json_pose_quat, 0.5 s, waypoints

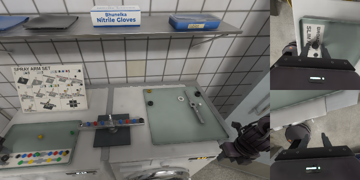R 369 -369 80, 0 0 -100, 4 -100 0, 46. L 277 673 24, 0 0 -100, 98 18 0, 39. Base. Camera 141 15 677, 72 8 -69, 11 -99 0
{"right": {"position": [0.369, -0.369, 0.080], "rotation": [0.000, 1.000, 0.022, 0.001], "gripper": 0.046}, "left": {"position": [0.277, 0.673, 0.024], "rotation": [0.001, -0.641, -0.767, 0.002], "gripper": 0.039}, "base": [0.000, 0.000, 0.000]}

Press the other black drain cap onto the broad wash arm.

{"left": {"position": [0.277, 0.673, 0.020], "rotation": [0.001, -0.644, -0.765, 0.002], "gripper": 0.000}}
